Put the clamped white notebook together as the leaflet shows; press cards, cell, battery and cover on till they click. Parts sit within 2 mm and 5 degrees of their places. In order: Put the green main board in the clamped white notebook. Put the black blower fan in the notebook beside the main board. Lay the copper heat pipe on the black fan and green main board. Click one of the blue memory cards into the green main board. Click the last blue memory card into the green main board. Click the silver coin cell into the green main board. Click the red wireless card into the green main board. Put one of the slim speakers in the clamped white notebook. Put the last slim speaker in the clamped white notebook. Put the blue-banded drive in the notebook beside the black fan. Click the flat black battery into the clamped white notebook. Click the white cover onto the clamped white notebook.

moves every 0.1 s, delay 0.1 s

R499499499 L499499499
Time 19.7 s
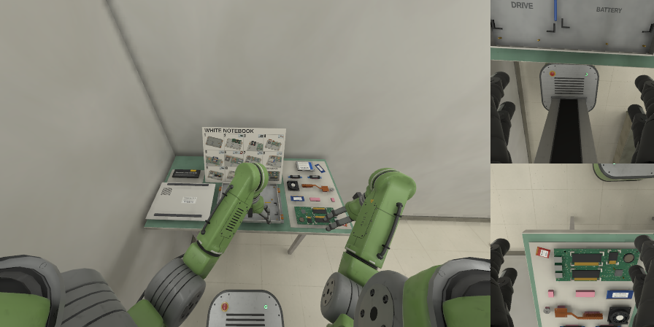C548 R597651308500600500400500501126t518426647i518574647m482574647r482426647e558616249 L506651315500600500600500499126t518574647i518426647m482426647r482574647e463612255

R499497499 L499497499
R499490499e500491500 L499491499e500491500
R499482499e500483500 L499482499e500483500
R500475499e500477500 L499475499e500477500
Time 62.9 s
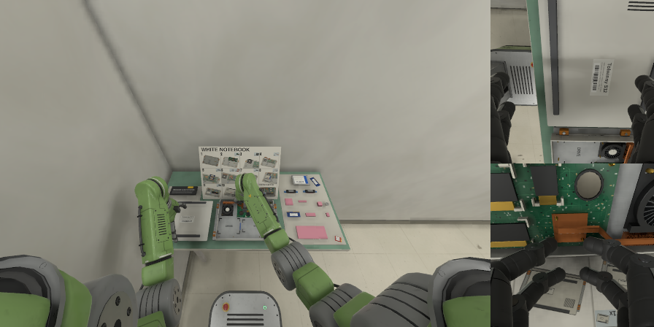C548 R501692359497596528400497500047t519467647i518530647m482529646r482471646e535633271 L426674320500600500501500600126t518574647i518426647m482426647r482574647e449630249

R502489499t500494500i500509500m500510500
R510486497
R521485494e509497494 Le500501501
R535490491499501499500
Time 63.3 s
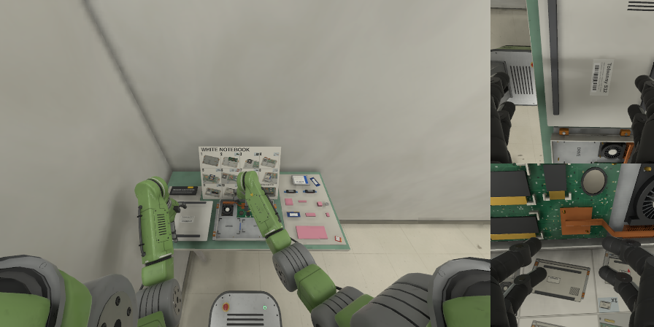C548 R505687358497596528400497500062t519461647i518539647m482538646r482462646e538633269 L426675320500600500501500600126t518574647i518426647m482426647r482574647e449630249

R547496489
R552500488
R553500488500500499500
R552500488
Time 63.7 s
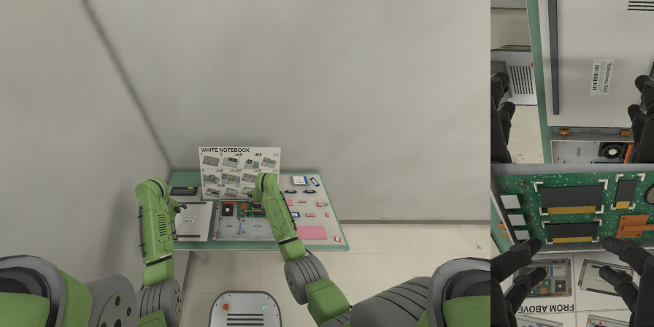C548 R526687354498596527400498501062t519461647i518539647m482538646r482462646e545636262 L426675321500600500501500600126t518574647i518426647m482426647r482574647e449631249

R551500488
R552500488499501498500
R551500488
R547499489
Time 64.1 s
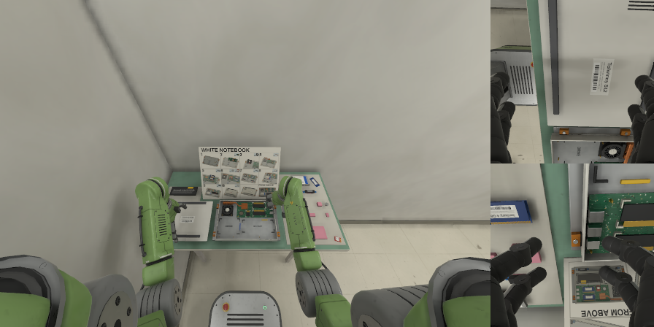C548 R549687349499596527400499501062t519461647i518539647m482538646r482462646e551637255 L426675321500600500501500600126t518574647i518426647m482426647r482574647e449631249

R542501489
R533505492
R523509494
R512510497499501499500
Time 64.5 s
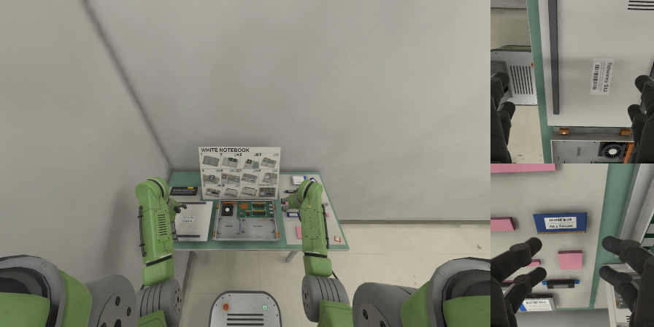C548 R563689345499596527400499501062t519461647i518539647m482538646r482462646e553637253 L426675321500600500501500600126t518574647i518426647m482426647r482574647e449631249

R504508499
R501504499500500499500
R500502498
hold
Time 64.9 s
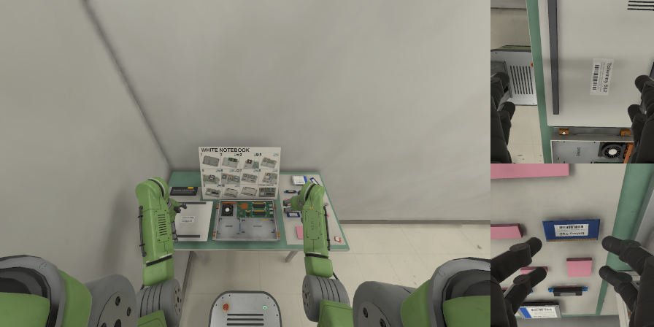C548 R565692345500597526400500502062t519461647i518539647m482538646r482462646e553638252 L426675321500600500501500600126t518574647i518426647m482426647r482574647e449631249

hold
hold
R500504500
R501507500
R501508499500499500500
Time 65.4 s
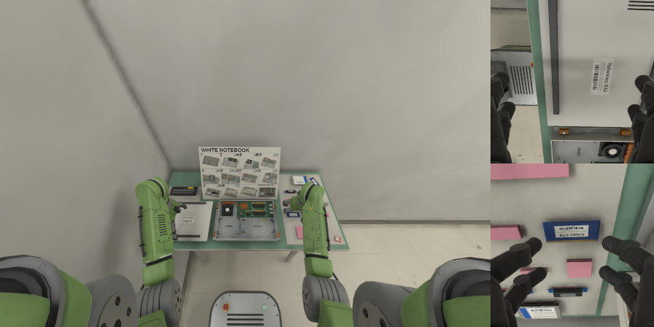C548 R564693345500597526400500502062t519461647i518539647m482538646r482462646e553638253 L426675321500600500501500600126t518574647i518426647m482426647r482574647e449631249

R500507499
R500505499
R500504499
hold
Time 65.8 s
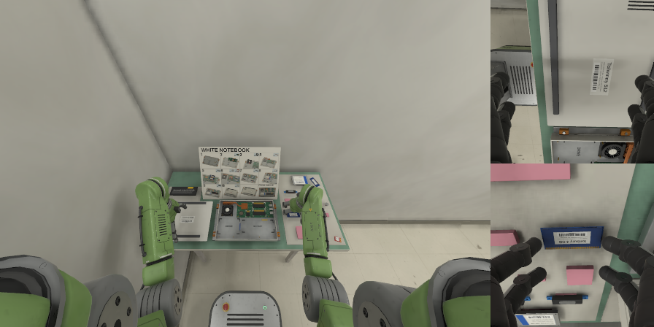C548 R565696345500597526400500501062t519461647i518539647m482538646r482462646e553639252 L426675321500600500501500600126t518574647i518426647m482426647r482574647e449631249

hold
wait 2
Rt500503500i500497500m500497500r500503500
Rt500508500i500492500m500492500r500508500
Rt500512500i500488500m500488500r500512500
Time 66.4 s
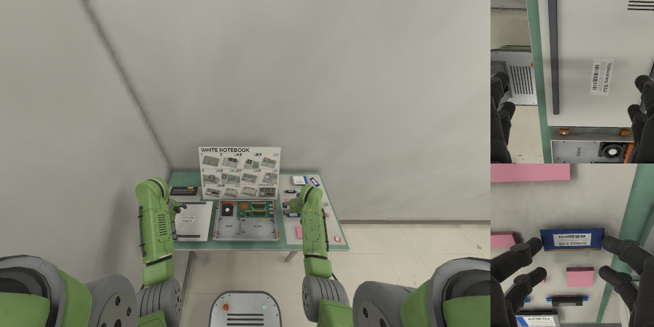C548 R565696345500597526400500501056t519464647i518537647m482536646r482464646e553639252 L426675321500600500501500600126t518574647i518426647m482426647r482574647e449631249

Rt500503500i500495500m500496500r500504500
R500499499t500506498i500489498m500491498r500509498
R500495499t500505498m500493498r500507498
R500489499t500508499i500489498m500491499r500509499
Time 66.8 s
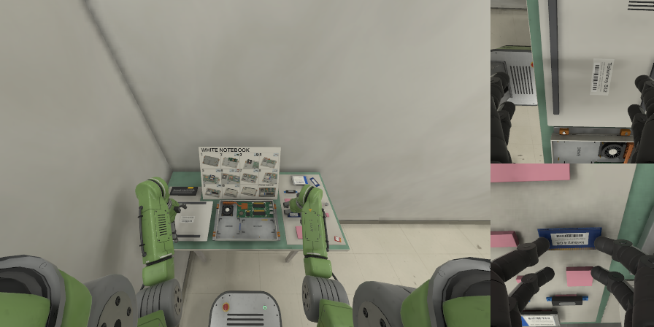C548 R565695345500597526400500501045t519469646i518530646m482525645r482475645e553638252 L426675321500600500501500600126t518574647i518426647m482426647r482574647e449631249

R498481500t500509499i500488498m500493499r500507499
R493476501i500487497m500494499r500506499
R478482504t500510498i500485497m500495499r500505499
R463491509t500511497i500484496m500496499r500505499
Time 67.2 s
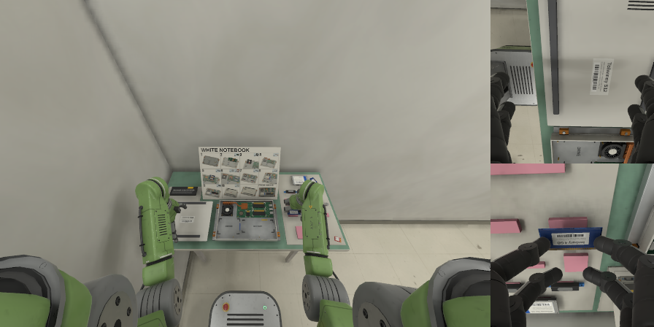C548 R560687346500597526400500501045t519470647i518531647m482518644r482482644e552637254 L426675321500600500501500600126t518574647i518426647m482426647r482574647e449631249

R455497511t500512496i500482495m500496498r500504498
R452499512t500513496i500481494m500495498r500504498
R451499512t500514496i500480494r500504498
R452498511t500515496i500478494m500496499r500504499
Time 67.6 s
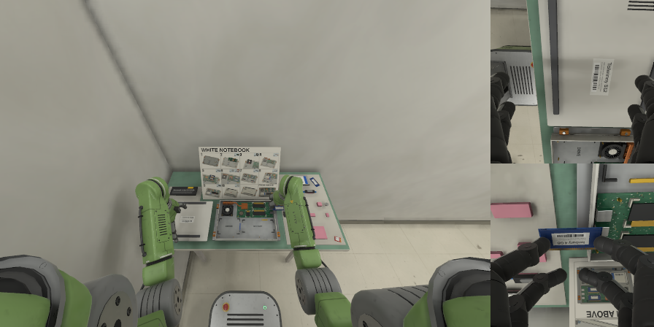C548 R540687352501597526400501501045t519470646i518531647m482513642r482487642e548636259 L426675321500600500501500600126t518574647i518426647m482426647r482574647e449631249

R457499509t500516496i500477493m500496499r500504499
R463499508501500501500t500517495i500475492m500496498r500504498
R471502507t500518495i500474492m500496499r500504499
R479505505t500519494i500473491m500496498r500504498
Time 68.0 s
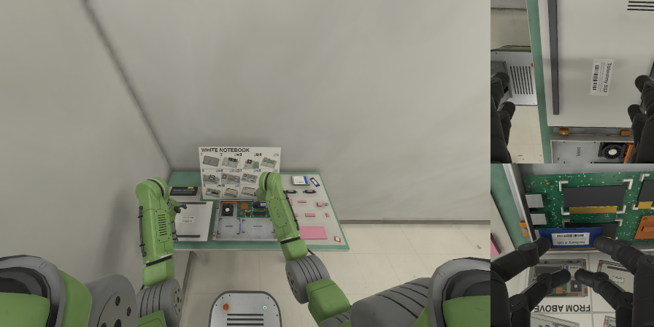C548 R523687356501597526400500501045t519470646i518531647m482509641r482491640e543635265 L426675320500600500501500600126t518574647i518426647m482426647r482574647e449631249

R489506502t500516496i500477493m500501501r500499501
R497507500t500508498i500487497m500511504r500488504
R500504499i500488497m500513504
R500502499t500507498i500489497r500490503
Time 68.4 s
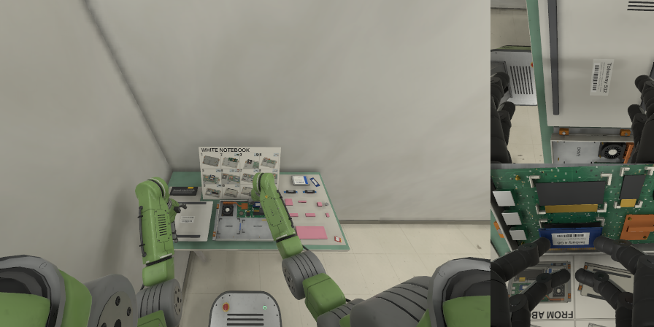C548 R520690356500596526400500501045t519470646i518531647m482516643r482484643e542635266 L426675320500600500501500600126t518574647i518426647m482426647r482574647e449631249

Rt500509498i500487497m500502501r500498501
Rt500513497i500480495m500493498r500507498
R501499499t500518495i500474492m500486495r500514495
Rt500521493i500470489m500484493r500516493
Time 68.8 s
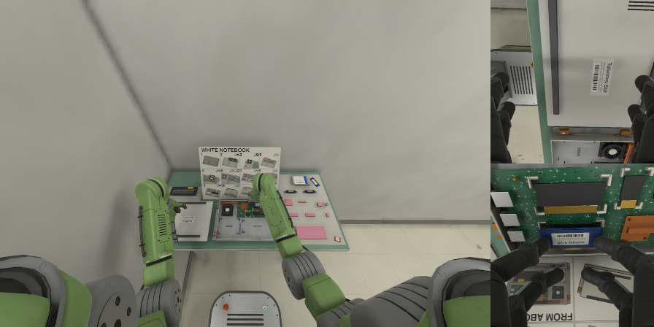C548 R520690357500596526400500501045t519470646i518531647m482513642r482488642e542635266 L426675320500600500501500600126t518574647i518426647m482426647r482574647e449631249

Rt500515496i500479494m500498499r500502499
R500500499499500500500t500512497i500483495m500508503r500492503
Rt500510498i500485496m500510504r500489504
R500501499499500501500t500509498i500487497m500508503
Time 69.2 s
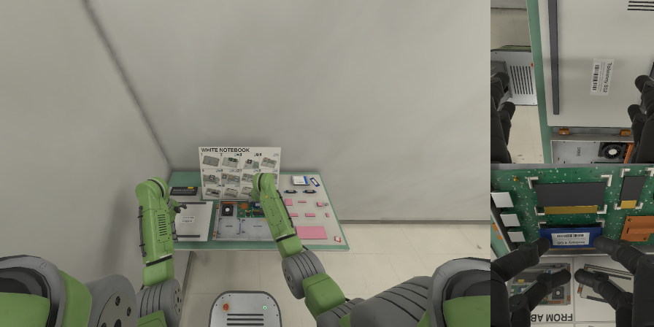C548 R520690357500597525400500501045t519470646i518531647m482513642r482487642e542635267 L426675320500600500501500600126t518574647i518426647m482426647r482574647e449631249

R500501499498500501500t500510498i500486496m500504501r500496501
R501501500t500512497i500483495m500499499r500502499
R501501500499499500500t500513497i500481495m500495499r500505499
R500502499t500515496i500478494m500493498r500507498
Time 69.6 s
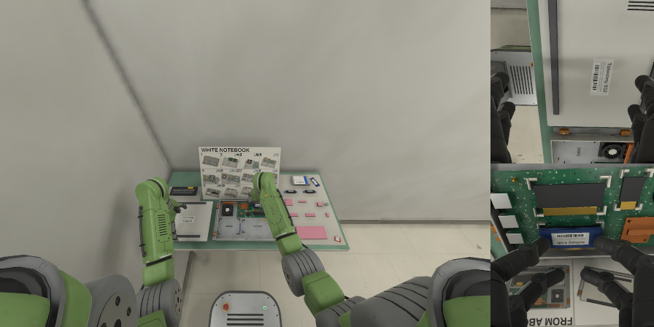C548 R520691357499597523400499500045t519470646i518531647m482515643r482485643e542635268 L426675320500600500501500600126t518574647i518426647m482426647r482574647e449631249

R500503499t500514496i500480494m500496499r500503499
R500504499t500513497i500481495m500500499r500499500
R501503499t500512497i500483495m500503501r500497501
Rt500511498i500485496m500505502r500496502
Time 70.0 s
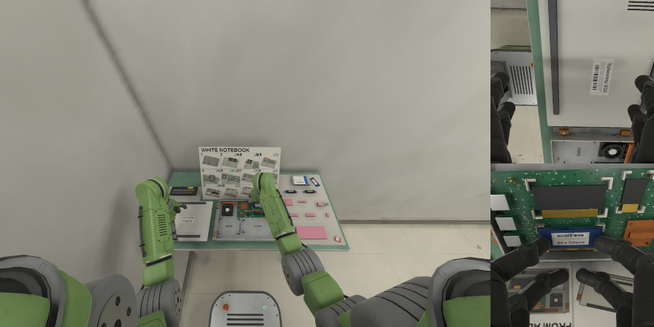C548 R520693357499597523400499500045t519470646i518531647m482512642r482487642e542635268 L426675321500600500501500600126t518574647i518426647m482426647r482574647e449631249

Rt500513497i500481495m500501501r500500501
Rt500516496i500477493m500495498r500505498
Rt500518495i500474492m500492497r500508497
Rt500520494i500472491m500491496r500509496
R500503499i500471490
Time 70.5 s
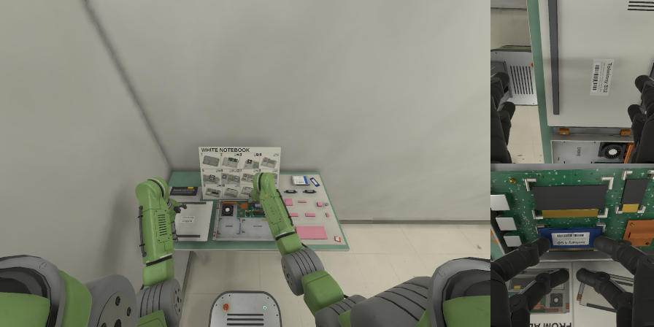C548 R520693357499597523400499500045t519470647i518531647m482509641r482491641e542635268 L426675321500600500501500600126t518574647i518426647m482426647r482574647e449631249

R500505499t500517495i500475492m500501500r500499500
R501507499t499514496i500479494m500505502r500495502
R501508499t499512497i500482495m500507503r500493503
R501509499
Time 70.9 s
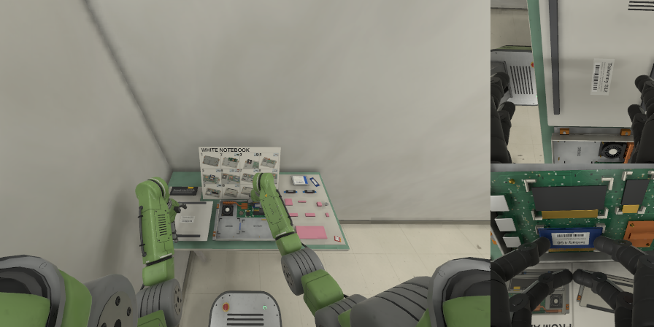C547 R520693357499597523400499500045t519470646i518531647m482510641r482491641e542635269 L426675321500600500501500600126t518574647i518426647m482426647r482574647e449631250

R501511499t500516495i500477493m500498499r500502499
R501513499t500522493i500470490m500489495r500510495
R501514499t500527491i500464486m500483491r500517491
Rt500530490i500461484m500484492r500516492
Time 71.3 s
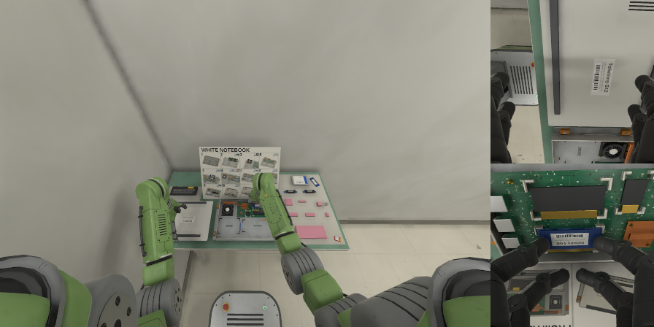C547 R520693358499597523400499500045t519469646i518530646m482507640r482493640e542635270 L426675321500600501501499600126t518574647i518426647m482426647r482574647e449631250

Rm500488494r500512494
R502511499t500529490i500462484m500490495r500510495
R502507499t500528491i500463486m500491496r500509496
R501504499t500526491i500464486m500492496r500508496
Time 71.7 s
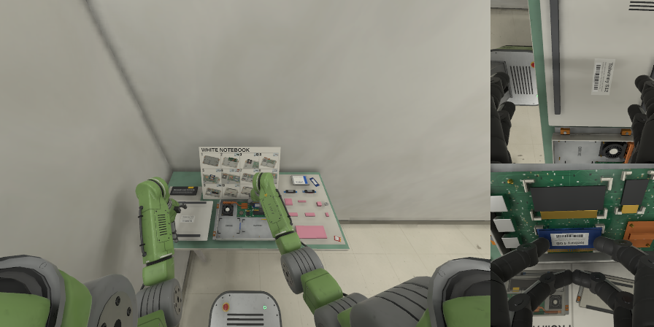C547 R520693358499597523400499500045t519469646i518530646m482505639r482494639e542635270 L426675321500600501501499600126t518574647i518426647m482426647r482574647e449631250

R501501499t500526492i500465487m500493497r500507497
Rt500525492i500466487m500494497r500506497
R501500499i500467488m500495498
Rt500523493i500468489m500496498r500505498
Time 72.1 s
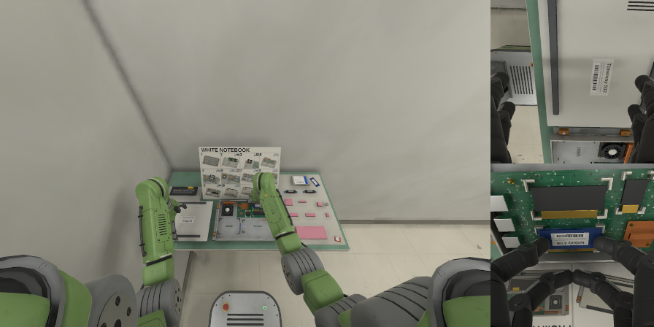C548 R520693357499597522400499500045t519470646i518531646m482506639r482494640e542635269 L426675321500600500501500600126t518574647i518426647m482426647r482574647e449631249

Rt500522493i500469489r500504498
Rt500519495i500473492m500501500r500499500
Rt500512497i500481495m500508503r500492503
R501499499t500499500i500497499m500523506r500477506
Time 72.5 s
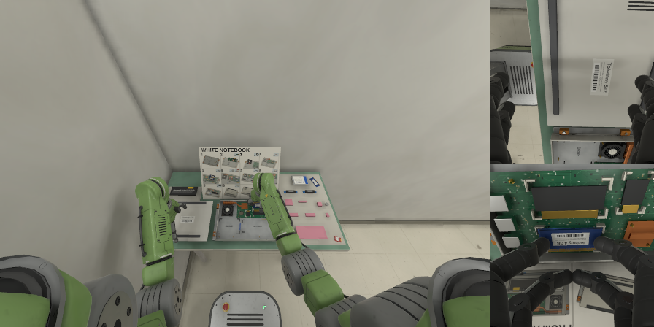C548 R520693357499597523400499500045t519470646i518531646m482508640r482492640e542635268 L426675321500600500501500600126t518574647i518426647m482426647r482574647e449631249

R501495499t500490500i500509500m500531506r500468506
R502490499500501500500t500488501i500511500m500527504r500473504
R509486497500504500500i500511500
R519484494500507500500t500497500i500505500r500494500
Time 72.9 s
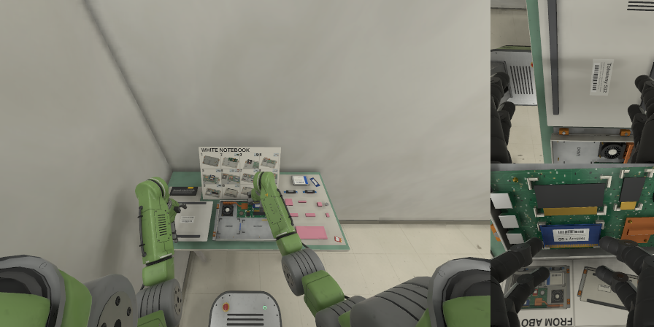C548 R522690356500597523400499503065t519459647i518540646m482539647r482461647e543635267 L426675320500600500501500600126t518574647i518426647m482426647r482574647e449631249

R532489491500511500500m500502500
R543496490500515500500
R548500493500518499500
R549500497500519499500
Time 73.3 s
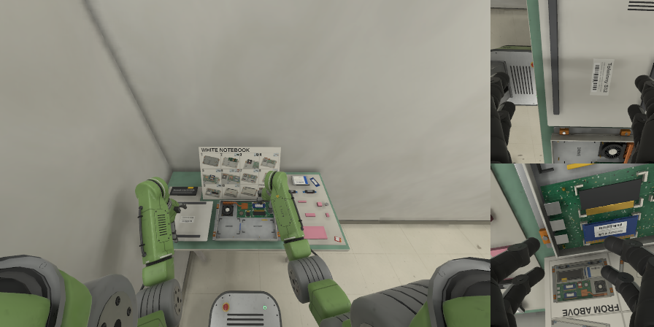C548 R538687353504597523403499523066t519459646i518541646m482541647r482459647e547636263 L426675321500600500501500600126t518574647i518426647m482426647r482574647e449631249

R550500501501518499500
R549500504501518499500
R549500508500518499500
R549500511500518499500
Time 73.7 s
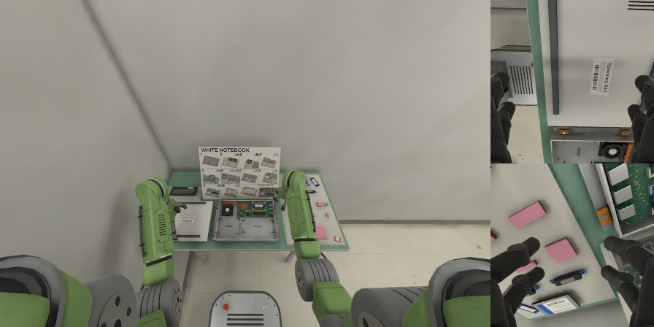C548 R560687355511597521413499549066t519459646i518541646m482541647r482459647e551636265 L426675321500600500501500600126t518574647i518426647m482426647r482574647e449631249

R549499513500518499500
R549499514500518499500
R548499515501518499500
R548499515501518499500
